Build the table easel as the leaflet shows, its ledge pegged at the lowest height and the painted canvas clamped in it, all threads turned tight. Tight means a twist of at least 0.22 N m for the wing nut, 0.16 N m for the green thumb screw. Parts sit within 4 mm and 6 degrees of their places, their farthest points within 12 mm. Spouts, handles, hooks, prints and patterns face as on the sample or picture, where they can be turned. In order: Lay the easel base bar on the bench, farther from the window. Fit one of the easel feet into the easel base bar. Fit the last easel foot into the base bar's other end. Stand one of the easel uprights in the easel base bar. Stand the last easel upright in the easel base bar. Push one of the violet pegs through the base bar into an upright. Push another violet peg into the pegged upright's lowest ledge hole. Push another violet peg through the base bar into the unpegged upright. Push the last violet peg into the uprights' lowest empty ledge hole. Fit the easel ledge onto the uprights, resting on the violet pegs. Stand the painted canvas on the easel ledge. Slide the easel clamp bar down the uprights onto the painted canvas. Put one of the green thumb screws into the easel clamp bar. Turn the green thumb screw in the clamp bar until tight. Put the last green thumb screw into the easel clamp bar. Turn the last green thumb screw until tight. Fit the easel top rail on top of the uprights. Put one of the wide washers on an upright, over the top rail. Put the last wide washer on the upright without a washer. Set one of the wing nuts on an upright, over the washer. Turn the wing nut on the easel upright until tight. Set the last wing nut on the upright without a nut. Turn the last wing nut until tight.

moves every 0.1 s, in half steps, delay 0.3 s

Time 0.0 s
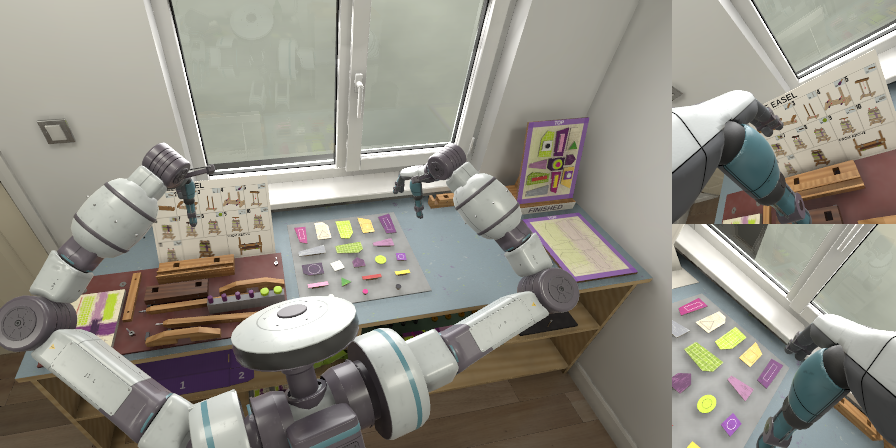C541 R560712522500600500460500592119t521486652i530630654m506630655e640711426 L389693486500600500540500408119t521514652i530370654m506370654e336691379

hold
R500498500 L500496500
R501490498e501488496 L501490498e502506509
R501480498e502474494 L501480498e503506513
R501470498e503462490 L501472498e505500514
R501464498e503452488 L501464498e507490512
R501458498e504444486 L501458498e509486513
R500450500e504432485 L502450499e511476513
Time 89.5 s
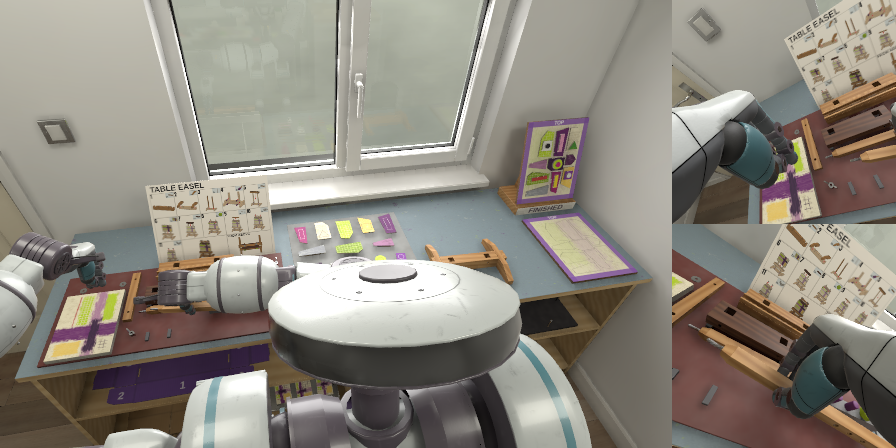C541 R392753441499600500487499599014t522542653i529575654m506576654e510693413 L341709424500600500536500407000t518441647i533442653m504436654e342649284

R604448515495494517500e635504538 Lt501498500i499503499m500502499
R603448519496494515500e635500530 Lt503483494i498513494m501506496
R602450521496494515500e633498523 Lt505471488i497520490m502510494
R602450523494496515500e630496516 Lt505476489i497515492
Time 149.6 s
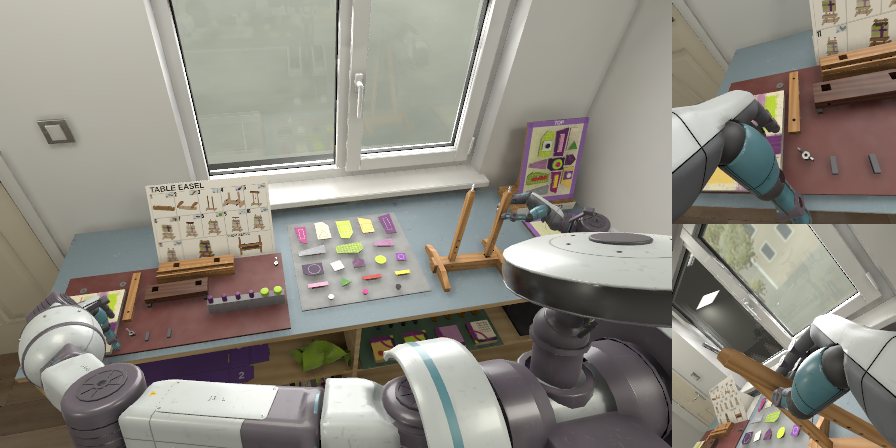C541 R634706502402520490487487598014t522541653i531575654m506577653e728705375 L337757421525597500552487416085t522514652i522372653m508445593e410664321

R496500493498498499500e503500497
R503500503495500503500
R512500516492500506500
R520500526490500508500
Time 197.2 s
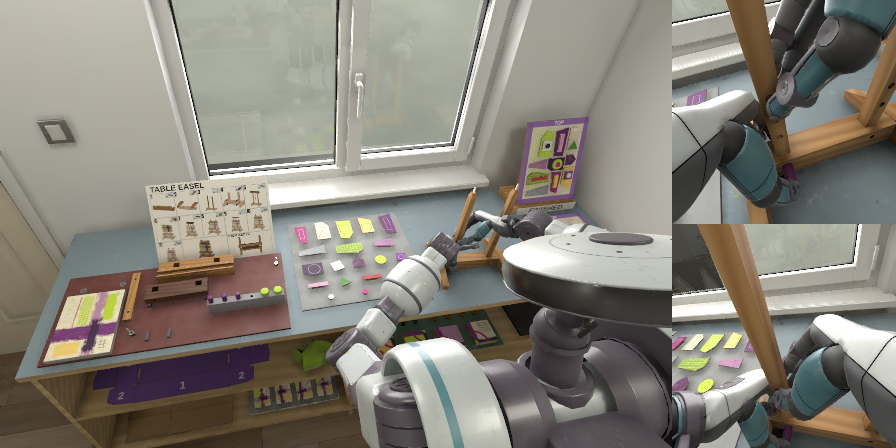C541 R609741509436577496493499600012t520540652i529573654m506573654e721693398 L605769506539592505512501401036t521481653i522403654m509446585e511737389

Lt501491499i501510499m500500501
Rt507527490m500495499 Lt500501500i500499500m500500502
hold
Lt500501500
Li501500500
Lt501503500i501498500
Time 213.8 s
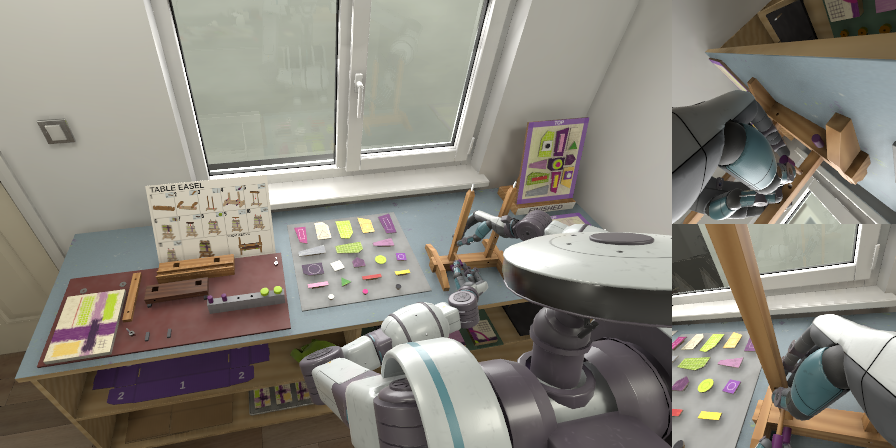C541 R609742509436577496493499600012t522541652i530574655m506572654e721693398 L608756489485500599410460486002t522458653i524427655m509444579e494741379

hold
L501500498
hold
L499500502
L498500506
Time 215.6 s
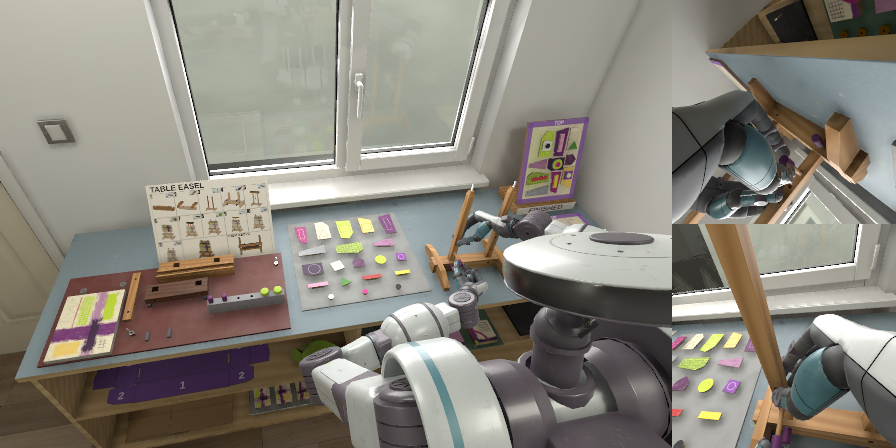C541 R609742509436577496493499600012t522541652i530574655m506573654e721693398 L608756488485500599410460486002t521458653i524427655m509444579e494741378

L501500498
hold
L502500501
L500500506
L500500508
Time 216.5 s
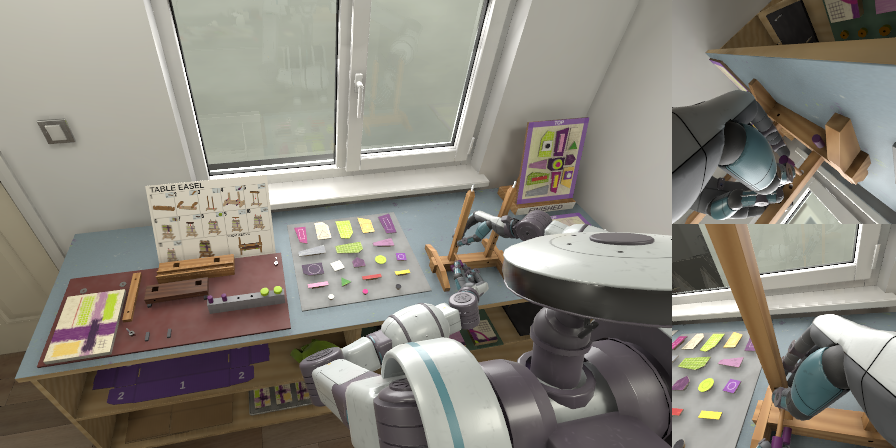C541 R609742508436577496492499600012t522541652i530574655m506573654e721693398 L608756489485500599410460486002t521458653i524427655m509444579e494741379

hold
Ri499476490
hold
L499500504
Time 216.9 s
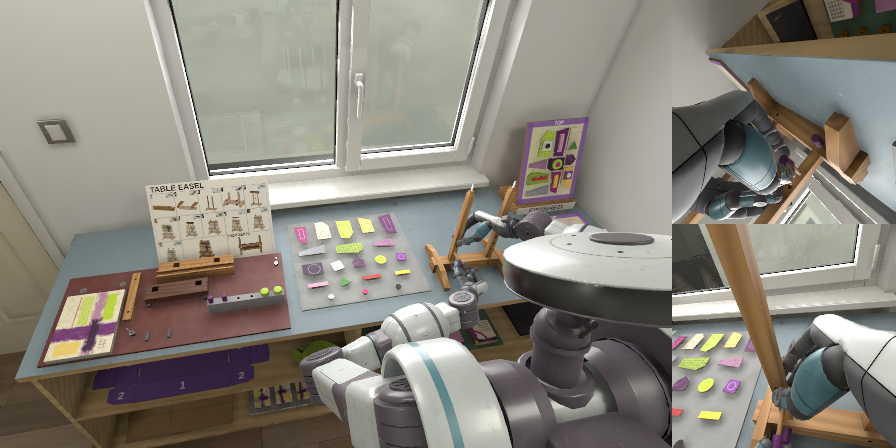C541 R609742509436577496493499600012t522541652i531574655m506573654e721693398 L608756489485500599410460486002t521457653i524427655m509444579e494741379

L501500498
L500500492
L500500492
hold
Lt502489497
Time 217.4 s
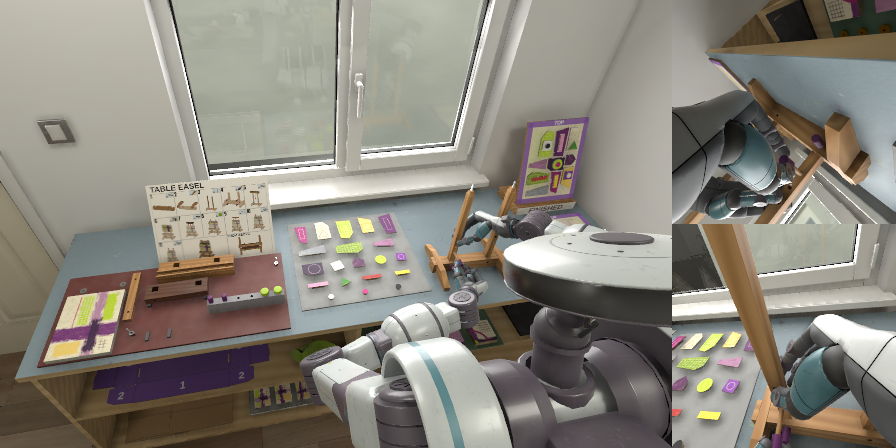C541 R609742509436577496493499600012t524541653i534573655m506572654e721693398 L608756489485500599410460486002t521458653i524427655m509444579e494741379

hold
hold
L499504498
L499506498
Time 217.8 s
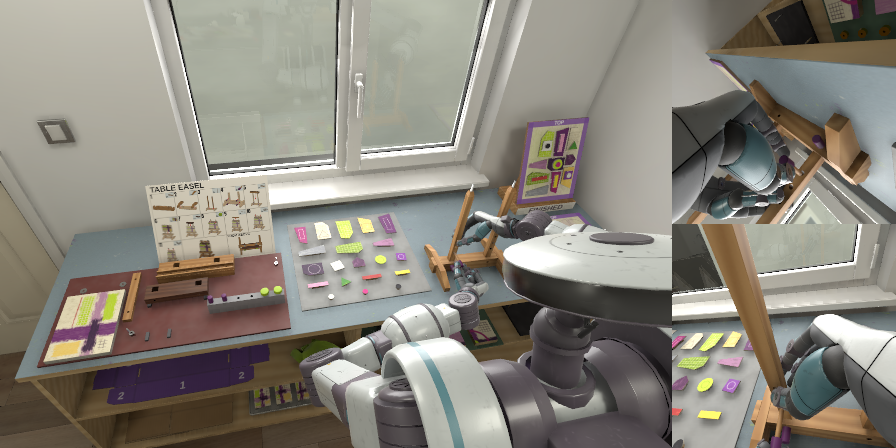C541 R609742508436577496493499600011t524541653i534573655m506572654e721693398 L608756488485500599410460486002t521458653i524427655m509444579e494741378

L498504499
L499502504
L498500508
L500500508
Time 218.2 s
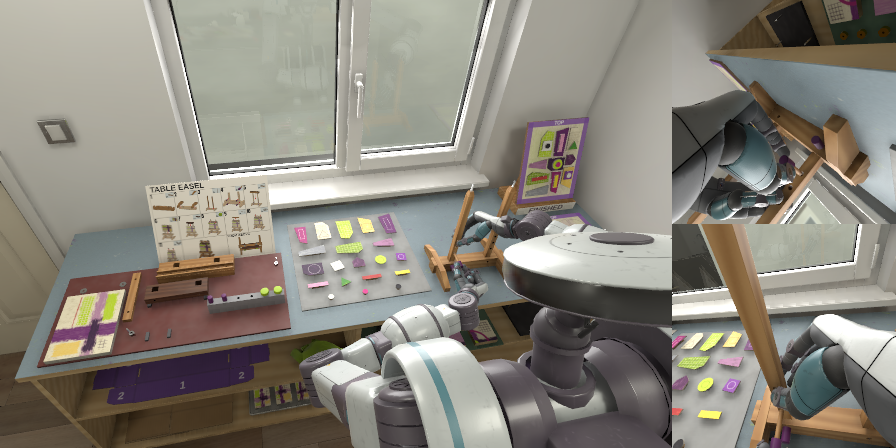C541 R609742508436577496493499600011t524541653i534573655m506572654e721693398 L608756488485500599410460486002t522458653i524427655m509444579e494741378

L500500508
Ri495476489m500496499 L498502508
hold
hold
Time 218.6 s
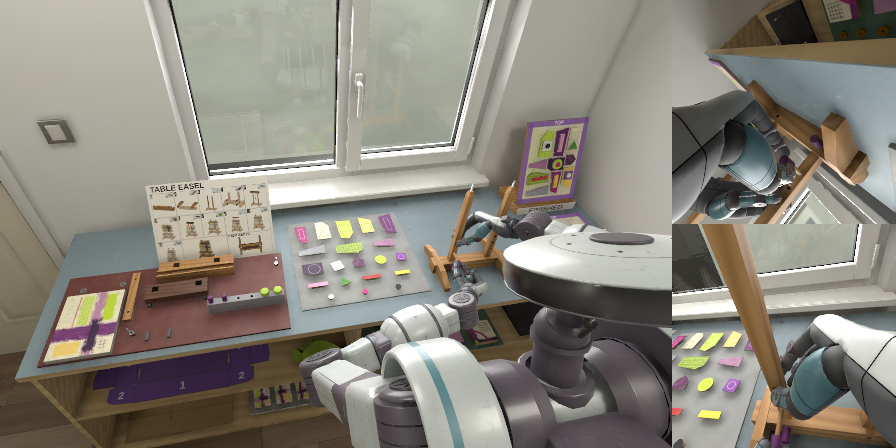C541 R609742508436577496493499600011t524541653i534573655m506573654e721693398 L608756489485500599410460486002t522458653i524427655m509444579e494741378

Ri501477491 L499500502
hold
hold
Ri498476490 L501498502
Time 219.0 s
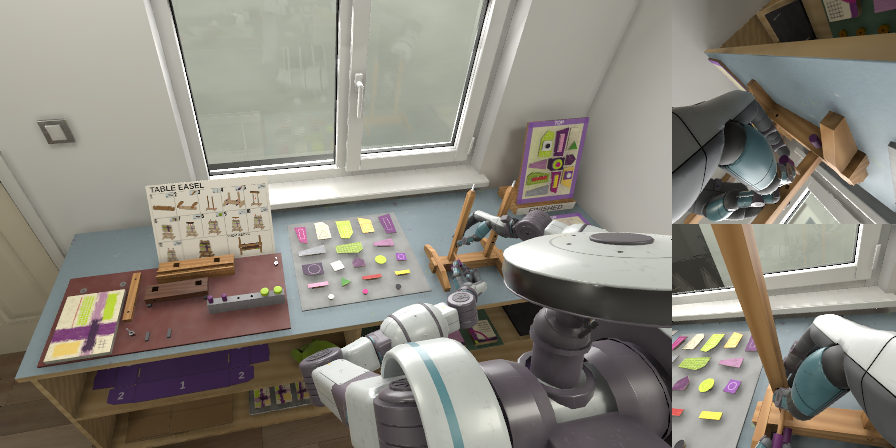C541 R608741509436577496492499600012t521541652i527574654m506572654e721693398 L608757489485500599410460486002t522458653i524427655m509444579e494741378

L501498504498498499500
L501498504
L500498506498498499500
L500498506498498499500
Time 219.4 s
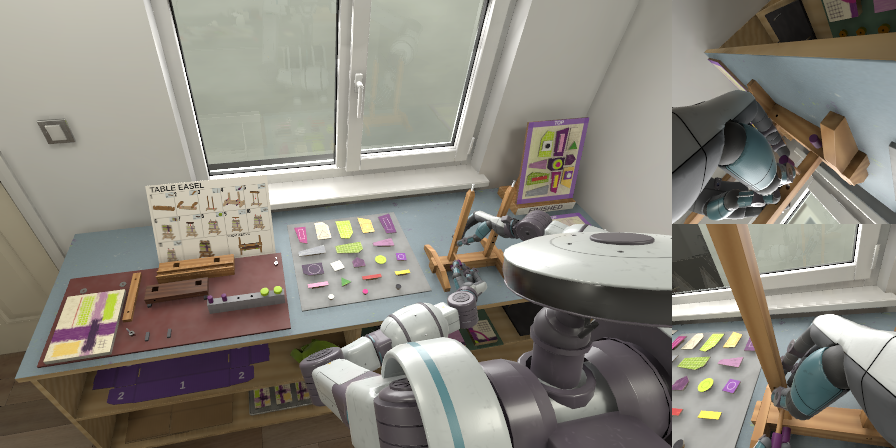C541 R609742509436577496493499600011t523541652i532574655m506572655e721693398 L608756490485500599410460486002t522458653i524427655m509444579e494741379

L502498507498496501500
L503498505
L502496507498498499500
L500498508496498499500
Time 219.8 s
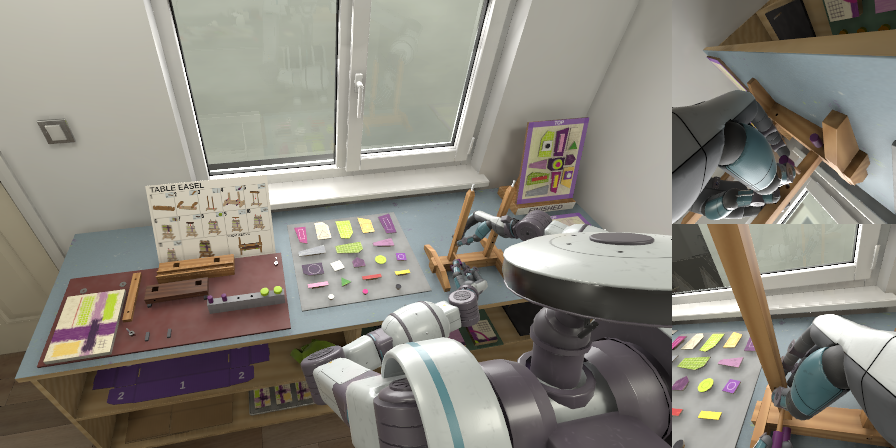C541 R609742509436577496493499600011t523541652i531574655m506573655e721693398 L608756490483502599410460485002t522458653i524427655m509444579e495741380

L499498510
L498498514
L497500520
hold
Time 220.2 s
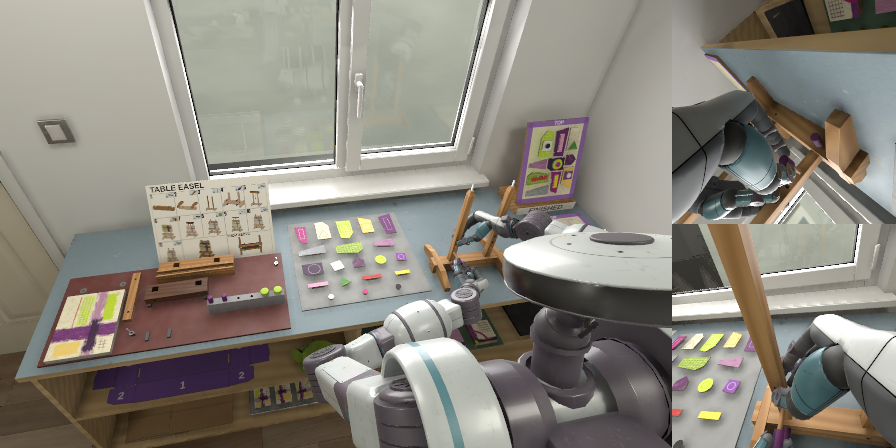C541 R609742509436577496493499600011t523541652i531574655m506573655e721693398 L608756491482504598410459485002t522458653i524427655m509444579e496740380

hold
L498500506
Rt504526490i498475489m501495498
Lt502485496i502515495
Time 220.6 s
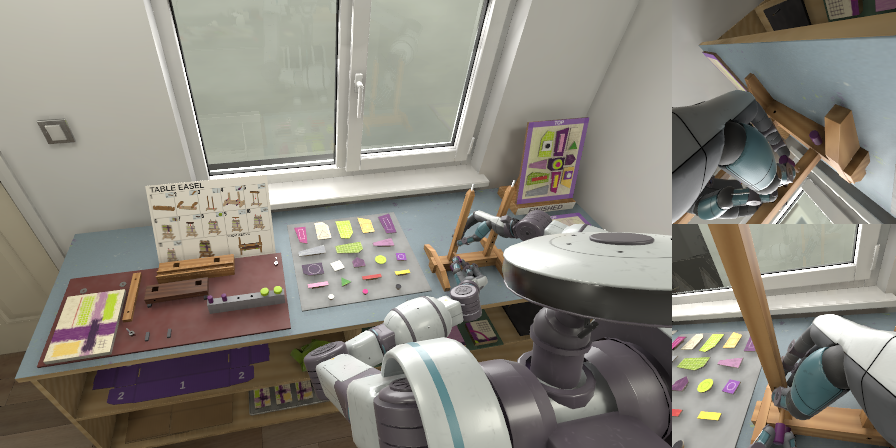C541 R609742509436577496493499600011t523542652i531574655m506573655e721693398 L608755493481504598410459485002t522458653i524427655m509444579e497739382

L497500510t503476492i504524491m500500501
L496500515t504472489i505528488
L494500521t504472489m500499500
L494500523i505529487m500500499
Ri496474488 L496502524
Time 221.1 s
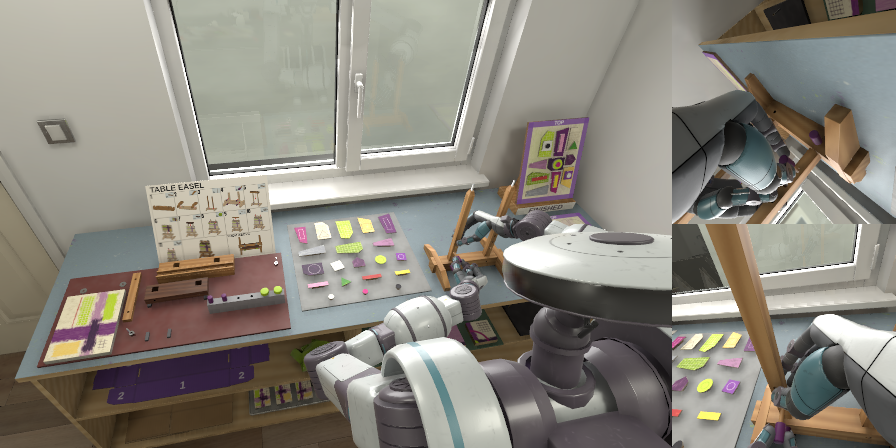C541 R609742509436577496493499600011t523542652i533574655m507573655e721693398 L608755494481504598410459485001t522457653i524427655m509444579e497739382

L496502524
Ri497475489 L494500521
Ri501477490 L494500521e500490515
L495500519e501490513
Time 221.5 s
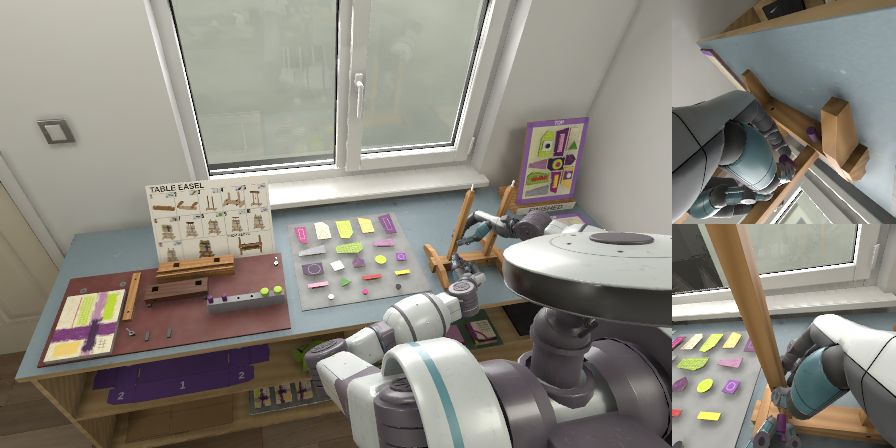C541 R609742509436577496493499600011t523542652i532574655m507573655e721693398 L607756497481504598410459485000t520456652i526428655m509444579e497738383

L495500519e501492511
Ri499474489m500494497 Lt507473489e502494507
hold
Rt505524491i500475490m500493497
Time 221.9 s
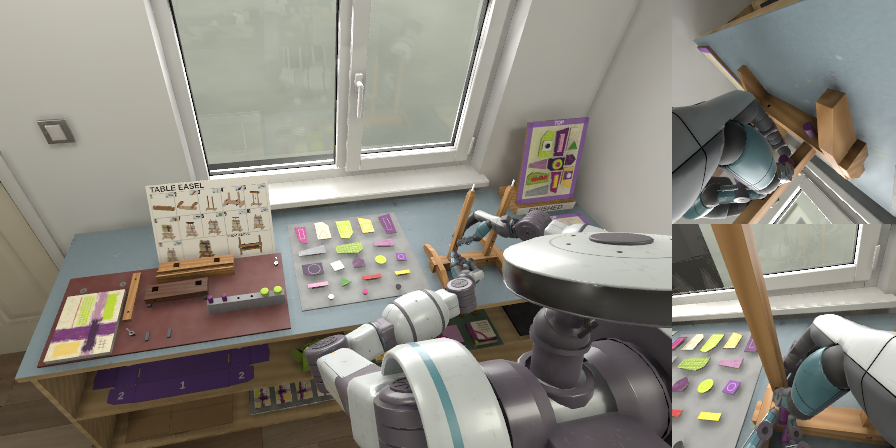C541 R609742509436577496493498600012t522542652i530575655m507574655e721693398 L607756500481504598410459485000t520456652i526428655m509444579e497737385

Ri504476491
hold
Ri501473489
hold
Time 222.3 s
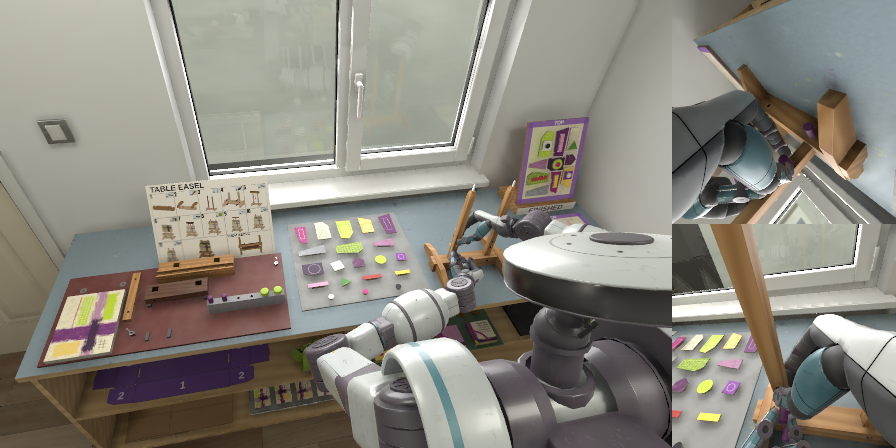C541 R608742509436577497493498600012t521543652i525576655m506574655e721693398 L607756500482504598410459485000t520456652i526428655m509444579e497737385

Lt506479493i503522492
Ri502476491 L498500508t502493498i501508498
L498500506t500501500i499500500
Rt504523491i503475490 L499502504i499500500
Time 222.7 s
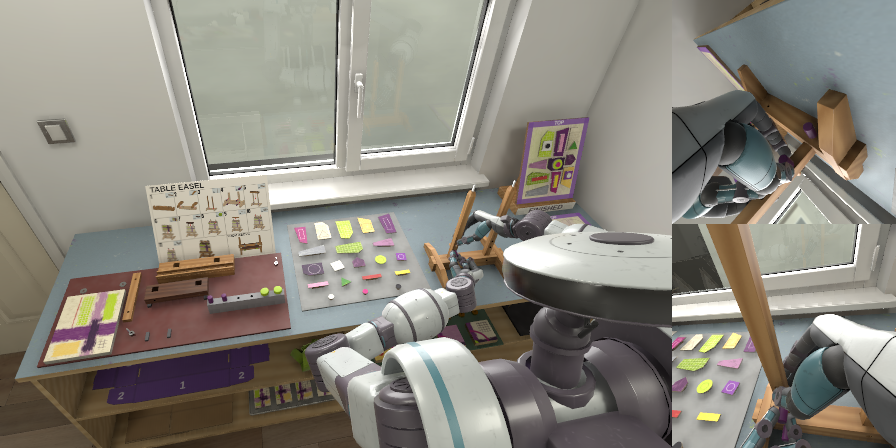C541 R609742509436577497493498600012t522543652i526576655m506574655e721693398 L607756501482504598410459485000t520456652i526428655m509444579e497736385

Ri502474490 Lt500501500i500499500
hold
Lt500502500i500497499
Lt500506500i498494499m500501504
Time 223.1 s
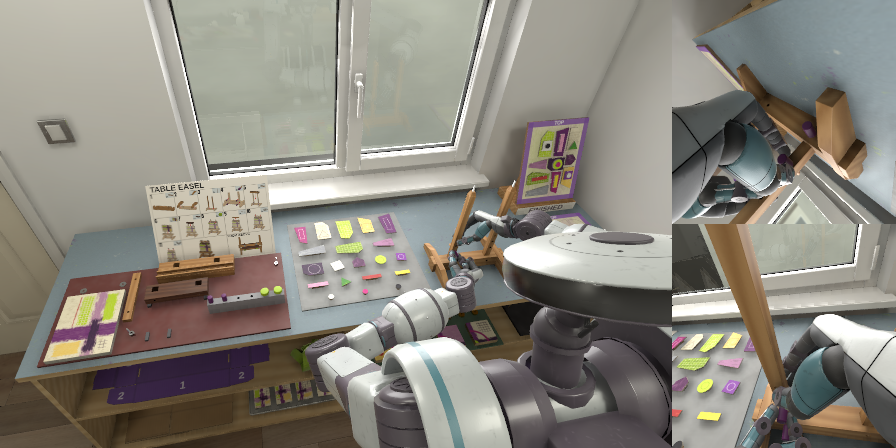C541 R609742509436577496493499600012t523542652i529575655m506574655e721693398 L607756501481504598410459485004t520459652i526426655m509444579e497737385

Lt500507500i497493499m500500507
Lt501505500i498495500m500500507
L501498498t501502501i499498501m500500508
L504494486m500499504
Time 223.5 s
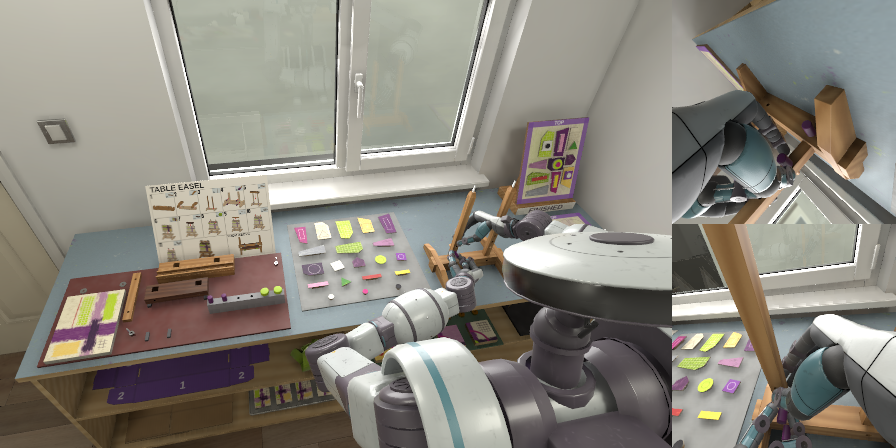C541 R609742509436577496493499600012t523541652i528575655m506573655e721693398 L607756501481504598410459485011t520464652i524420654m509445582e498737385

L505488472m500500503
L505488464m500500503
L505488466
Rt502525491 L503494480
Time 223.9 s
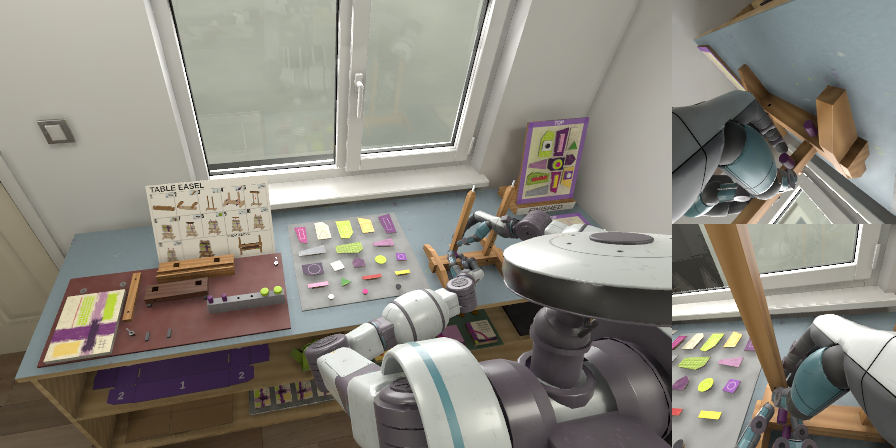C541 R609742509436577496492499600012t523541652i528575655m506573655e721693398 L607755498481504598410459485014t521466653i523418655m509445589e497737385

L502496494m500500502
hold
hold
R500500500 L503494490
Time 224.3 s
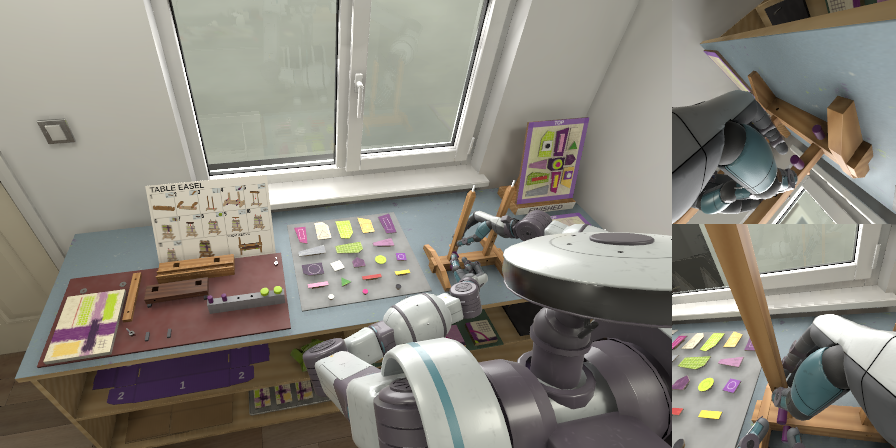C541 R609742508436577496492499600012t522541652i528575655m506573655e721693398 L608753494481504598410459485014t521466653i523418655m509445591e496738383

R500496500t501519494i501481493m500496498 L505484481502498501500
Rt500506498i500493498m500499499 L510476472504496501500
R500496500t501500500i499500500m500501500 L511472468504496501500
Rt501500500i499501500 L508474469504496501500
Rt501500500i500501500m500502501 L504482478
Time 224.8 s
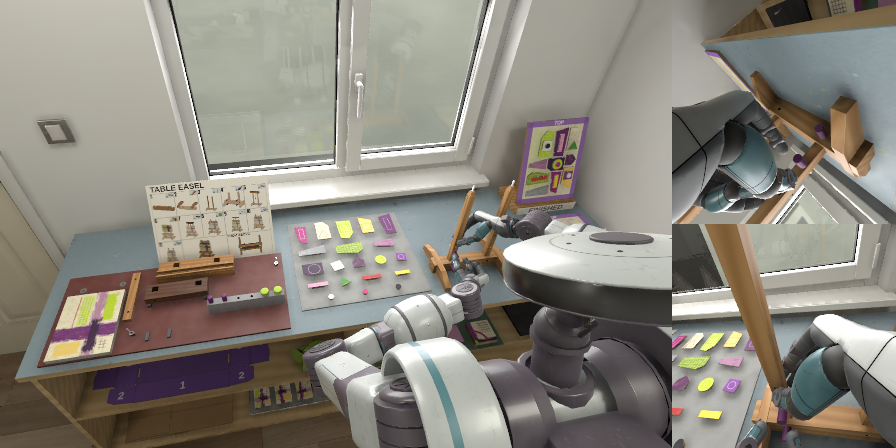C541 R609742508436577496492499600012t522541652i529575655m506573655e721693398 L608751492481504598410459484014t521466653i523418655m509445593e496738382

Rt501500499i500501499m500502500 L503492488
Rt500498499i500502499m500504500
Rt500493500i500507500m500508500
Rt499488501i501511500m500511500
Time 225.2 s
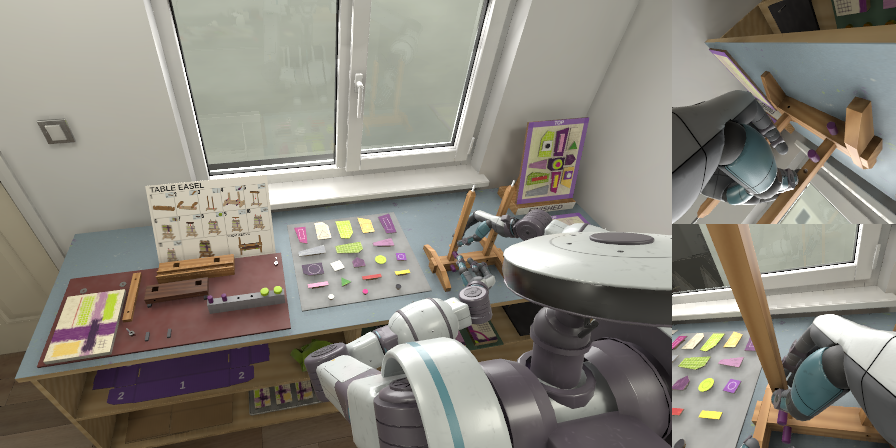C541 R609741508436577496492499600016t522539653i528577655m506574655e721693398 L610746486479501598411459481014t521466653i523418655m509445593e497740381

Rt499491501i501509500m500509500
Rt500496501i501504500
L496500501
R502494499500506500500 L482498499495496495500e486498498
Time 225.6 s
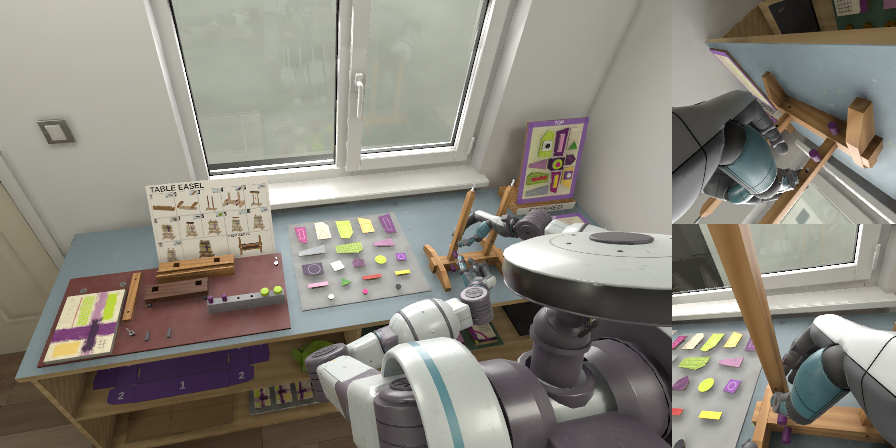C541 R609741509436577496492499600029t522533652i529583655m506582655e721693398 L610746486478501598411459481014t521466653i523418655m509445593e497740381

R505488495500514500500 L461496500490494489500e471498492
R508480492500520500500 L434494499486490482500e453498481
R508476492500522500500 L412494497481486476500e441496472
R508474492500524500500 L398490495479484472500
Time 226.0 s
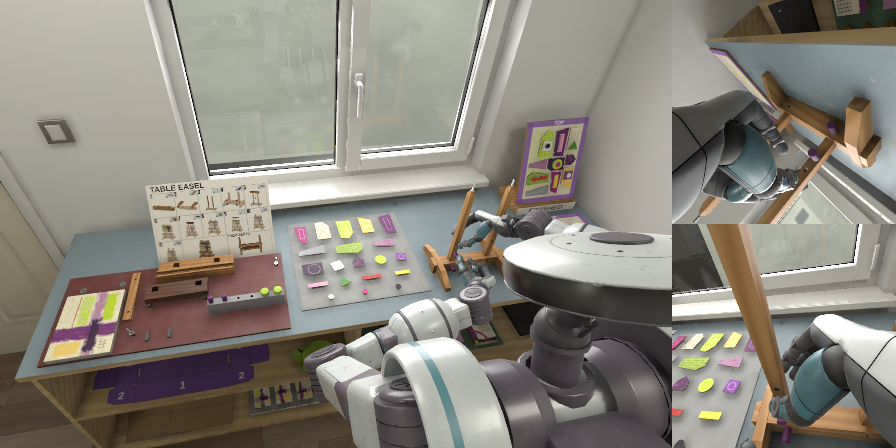C541 R609741509436577497494499600038t522529653i530587655m506587655e721693398 L609746486477503597411460480014t521466653i523418655m509445593e496740380

R508478492498524499500 L393486496477486471500
R510478492498524499500 L392486494475486470500
R512476495501524498500 L390484493477484471500
R512474493501528498500 L388482493477484471500
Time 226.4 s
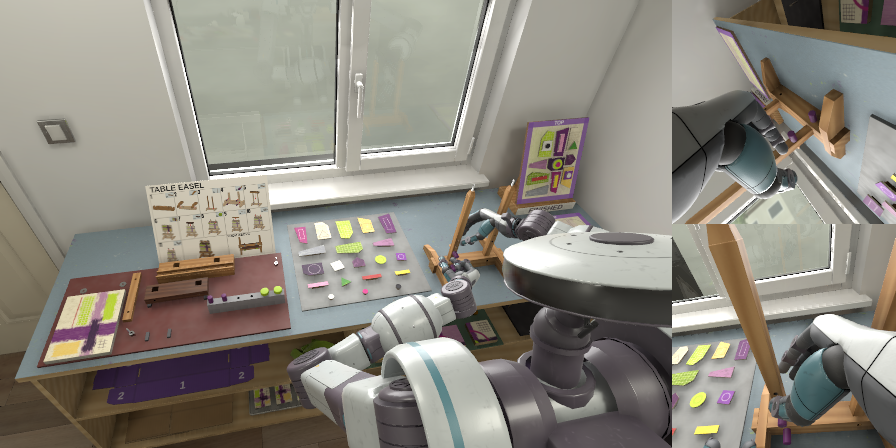C541 R611736507436577507509499600038t522529653i530587655m506587655e724693395 L592745485471519594407472477014t521466653i523418655m509445593e485739375

R515472490500532500500e502504494 L386480492477484471500
R526464480500532500500 L384478492476484473500
R539460471501528498500 L385480490476484473500
R556454455499510498500 L385478490476484473500e419452464
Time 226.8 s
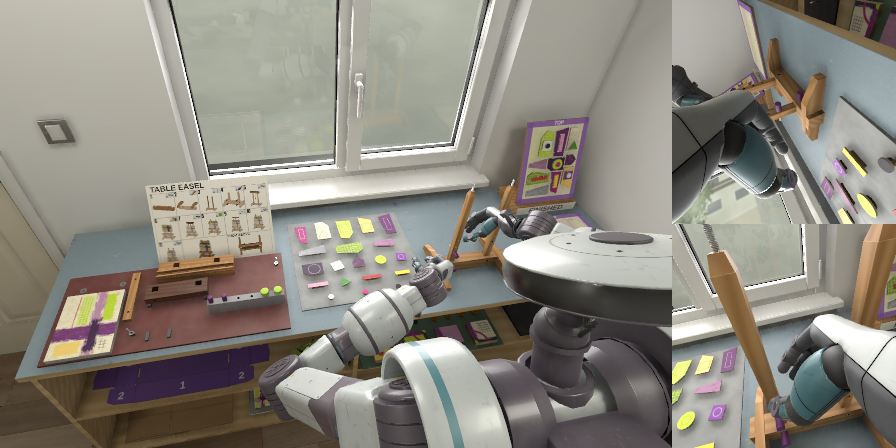C541 R614730506439577520530499595038t522529653i530587655m506587655e724695392 L566742483468544584405489470014t521466653i523418655m509445593e465734366

R567450443499490498500 L385478490475484470500
R582446447499478498500 L383476489475484470500
R589446462499472498500 L383478487475484470500
R594448490498470499500 L381480489476484473500
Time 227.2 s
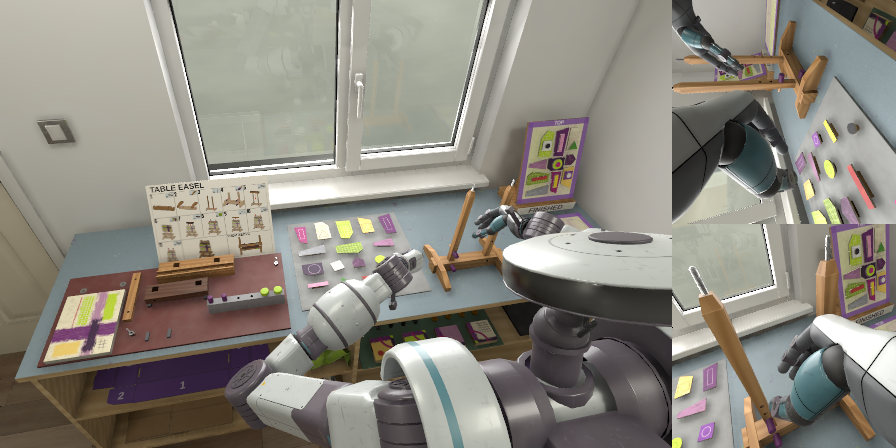C541 R623721500443577528543499590038t522529653i530587655m506587655e733685385 L542739480471563571408502460014t521466653i523418655m509445593e448724357

R596452520497470503500 L383480489476484473500
R592464550498472508500 L387482490476484473500
R583476570499472510500 L391484490476486473500
R568500580499474512500 L395486489478486475500
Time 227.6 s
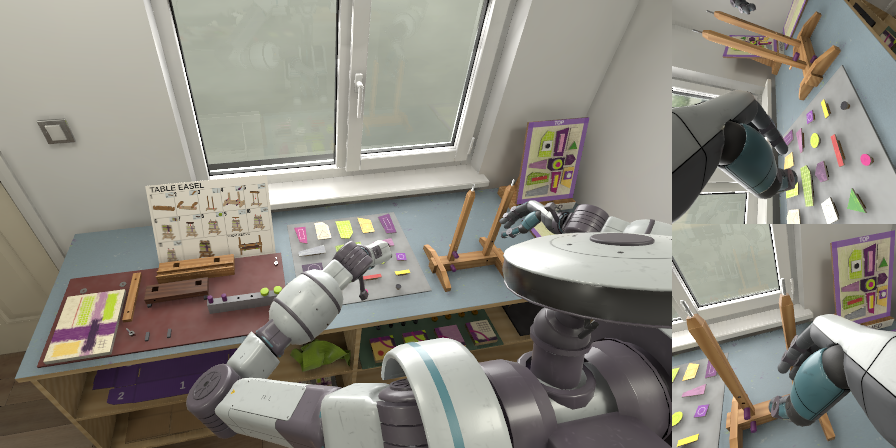C541 R641711493440578517526499597038t522529653i530587655m506587655e744662372 L518735476479580556415513449014t521466653i523418655m509445593e434712347

R552518584500474516500 L395486489478486475500
R530546574499472518500 L393488488478486475500
R509568560500470523500 L388488487476486473500
R487584542500472523500e442600555 L386488486475486470500
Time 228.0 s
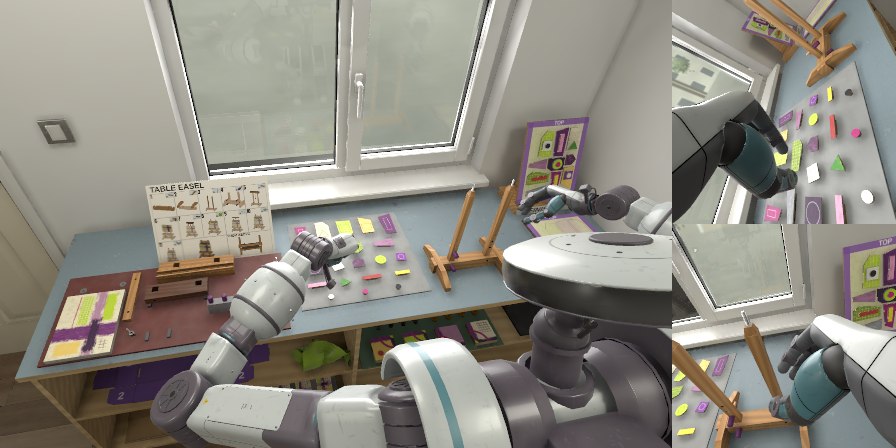C541 R655707504433575505508501600038t522529653i530587655m506587655e743664374 L499732473489590543423519440014t521466653i523418655m509445593e426704340

R470588527501478521500e440592546 L384490486475484470500
R463572513503484513500e452572531 L386494484474484472500
R463554500502492507500e471544515 L387496482476484473500
R474528497e488520505 L389500483476484473500
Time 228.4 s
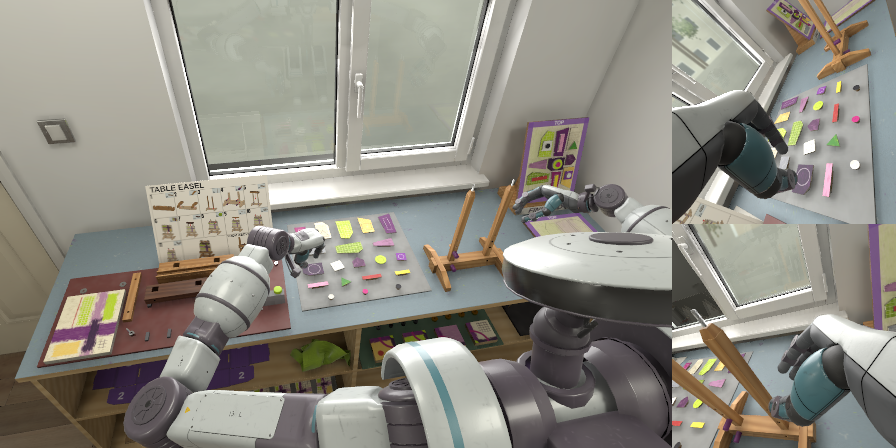C541 R656721517422562487485502599038t522529653i530587655m506587655e729689389 L474730469506597524435522428014t521466653i523418655m509445593e419694331

R486508496500500500500 L389500483476484473500
L393510482474486472500
L394514484474486472500
L398520485474484472500
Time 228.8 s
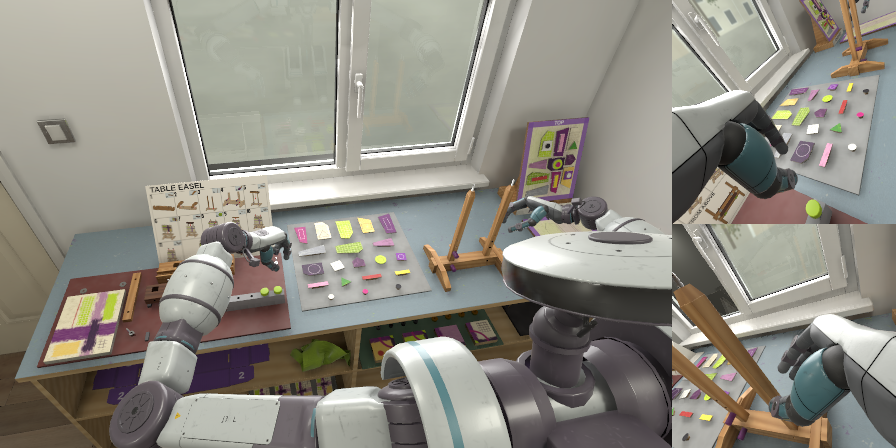C541 R650730518420558484480500598038t522529653i530587655m506587655e725695391 L454729466521597511446521418014t521466653i523418655m509445593e418691328

L401524484474484472500e505500528
L405534483474484474500
L409542484474484474500
L421556485476486475500
